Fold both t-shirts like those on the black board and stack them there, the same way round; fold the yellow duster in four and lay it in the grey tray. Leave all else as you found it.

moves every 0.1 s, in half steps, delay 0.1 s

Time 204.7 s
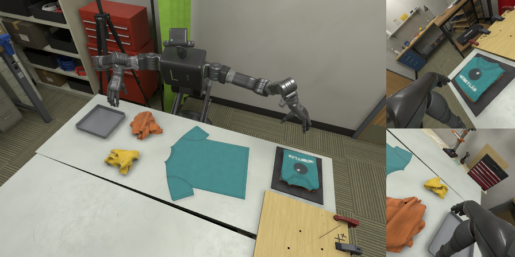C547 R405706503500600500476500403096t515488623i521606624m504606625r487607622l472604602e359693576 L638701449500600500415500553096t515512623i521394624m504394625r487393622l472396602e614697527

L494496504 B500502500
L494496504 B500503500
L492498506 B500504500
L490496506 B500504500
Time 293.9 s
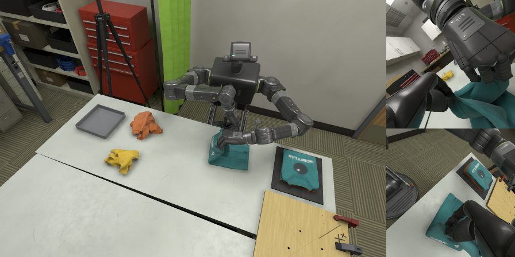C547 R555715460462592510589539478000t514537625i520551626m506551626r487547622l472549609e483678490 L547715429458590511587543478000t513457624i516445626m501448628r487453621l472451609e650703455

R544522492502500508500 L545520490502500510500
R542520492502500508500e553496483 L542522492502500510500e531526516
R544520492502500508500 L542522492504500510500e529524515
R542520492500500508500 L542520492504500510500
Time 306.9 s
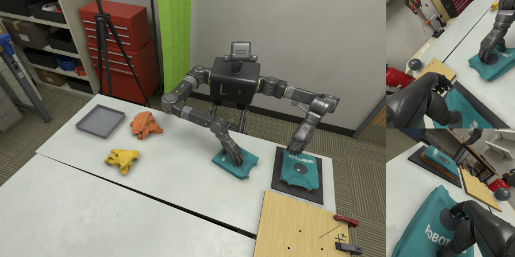C547 R566749433505600496574494433093t514492624i521599625m504600625r488595621l473593608e477702491 L632709424500600500563500578060t515491624i521416626m504415626r487416622l472413610e696695491

R502506492500526500500
R502506492500526500500
R504506492500526500500
R504506490500526500500
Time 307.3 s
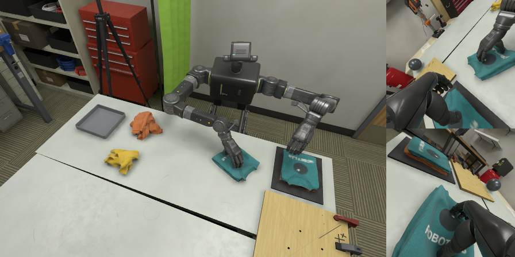C547 R566749431504600495562494421091t514492624i521597626m504598625r488594621l472594607e479701489 L632709424500600500563500578060t515491624i521416626m504415626r487416622l472413610e696695491

R504506492500526502500e521494489
R502506492502528502500e521494489
R502506490500528500500e523496489
R502506490500528500500
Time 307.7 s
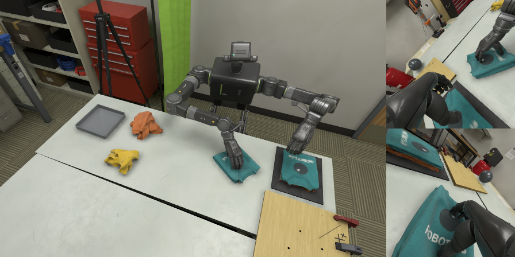C547 R567749429503600495547494412091t514492624i521597626m504598625r488594621l472594607e482700487 L632709424500600500563500578060t515491624i521416626m504415626r487416622l472413610e696695491

R502506490500526500500
R504506492502526500500
R504506490500526500500
R504506492500526500500
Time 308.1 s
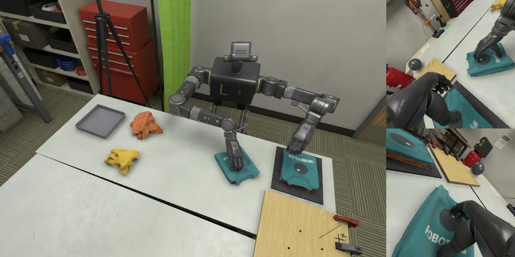C547 R568749426502600494531494405091t514492624i521597626m504598625r488593621l472594607e486700486 L632709424500600500563500578060t515491624i521416626m504415626r487416622l472413610e696695491

R502506492500526500500
R502506492500528500500
R504506490500526500500
R504506490500526500500
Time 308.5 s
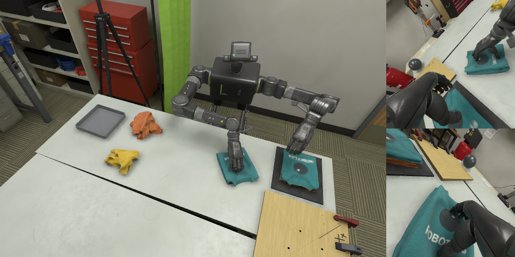C547 R569749424501600494515494401091t514492624i521597626m504598625r488593621l472594607e491700484 L632709424500600500563500578060t515491624i521416626m504415626r487416622l472413610e696695491

R504506490502526500500
R504506492502528500500e534498492
R502506490500528500500e534498492
R502506490500526500500e534500492
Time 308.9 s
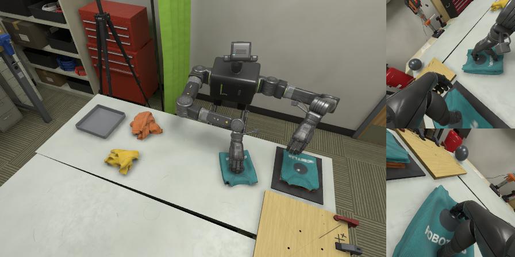C547 R570749422500600494498494400090t514492624i521597626m504598625r488593621l472594607e497699482 L632708424500600500563500578060t515491624i521416626m504415626r487416622l472413610e696695491

R502506490500526500500e534504492
R504506492500526500500
R504506492500526500500
R504506492500526500500
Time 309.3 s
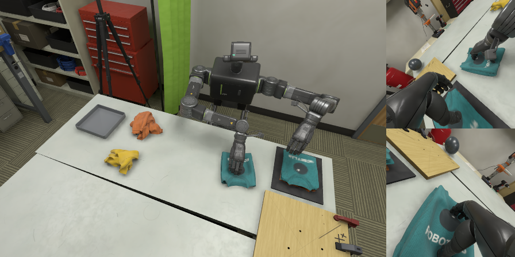C547 R571749420499600494481494402090t513492624i521597626m504598625r488593621l472594607e503699481 L632709424500600500563500578060t515491624i521416626m504415626r487416622l472413610e696695491

R502506492500526500500
R500506494500518500500
hold
hold
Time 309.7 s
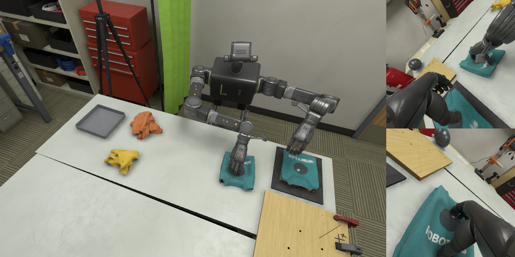C547 R572749418498600494468494406090t513492624i521597626m504598625r488593621l472594607e509699480 L632709424500600500563500578060t515491624i521416626m504415626r487416622l472413610e696695491

hold
R500496502
R500486502
R500476502
R498470504
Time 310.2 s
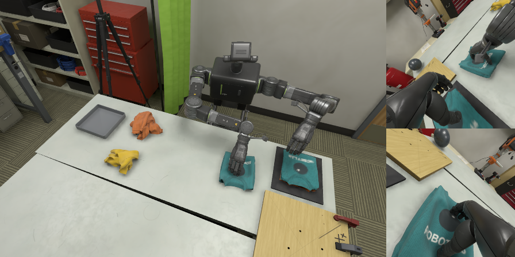C547 R572748418498600494467494406089t514494624i521597626m504598625r488593621l472594607e509699480 L632709424500600500563500578060t515491624i521416626m504415626r487416622l472413610e696695491

R498468504
R498468506500498500500
R489466521498488502500t500495499i500507499m500506500r500511500l500507497e476476505
R478460541496478504500
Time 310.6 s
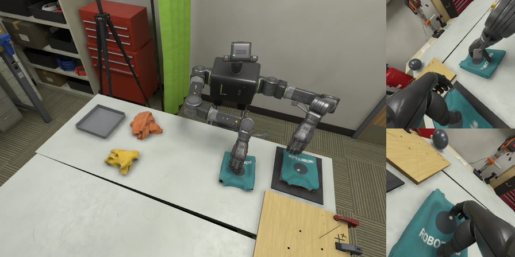C547 R572743418498600494468494406088t515495625i521597626m504599625r488593621l472594607e509696480 L632708424500600500563500578060t515491624i521416626m504415626r487416622l472413610e696695491

R471456555494470506500r500510500l500506497
R471458557494468506500l500503498
R471458555494468506500
R471458555494468506500
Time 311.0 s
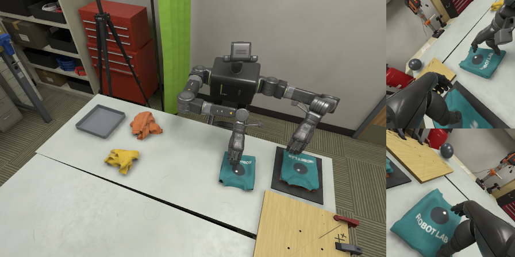C547 R567735427496599490485489402096t515490624i521604625m504604625r488605622l472602604e497691482 L632708424500600500563500578060t515491624i521416626m504415626r487416622l472413610e696695491

R471456555494468506500l500499501
R473460553496470506500e447476525
R482474535498480504500l500500501
Rl500501499
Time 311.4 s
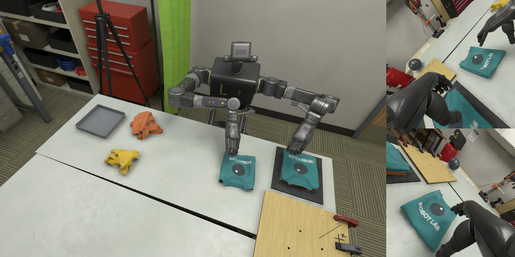C547 R562727437495599484507485401096t515490624i521604625m504605625r488605622l472602604e485687487 L632709424500600500563500578060t515491624i521416626m504415626r487416622l472413610e696695491

R498498504
hold
hold
hold
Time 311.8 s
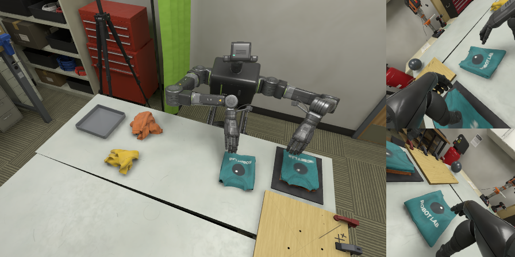C547 R561726439494599484511485402096t515490624i521604625m504605625r488605622l473600605e483686489 L632709424500600500563500578060t515491624i521416626m504415626r487416622l472413610e696695491

hold
R496498502 L496498502 B500502500
R494498502 L494498502 B499503499
R492498502 L492498502 B499504499
R492498502 L492498504 B499504499
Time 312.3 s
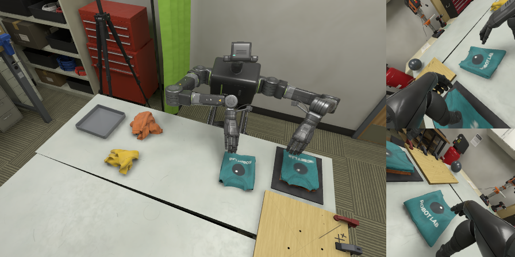C547 R561726439494599484511485402096t515490624i521604625m504605625r488605622l473600605e483686489 L632709423500600500563500577060t515491624i521416626m504415626r487416622l472413610e697695490

R488498501 L488496503 B499505499
R488498501 L488498503 B498506499
R488498503 L486498503 B498507499
R486498503 L486496503e496494494 B498508499
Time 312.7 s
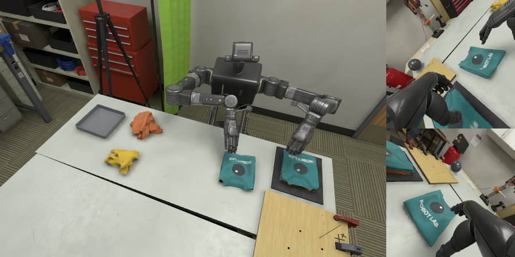C547 R561726439494599484510485402096t515490624i521604625m504605625r488605622l473600605e483686490 L632709424500600501563500577060t515491624i521416626m504415626r487416622l472413610e698695489

R484498501 L484496503e496490496 B498509499
R480498501500498500500 L482496503498498500500e494496492 B498510498
R482496501 L480496505e494498492 B498510498
R480502503 L480500505 B498511498
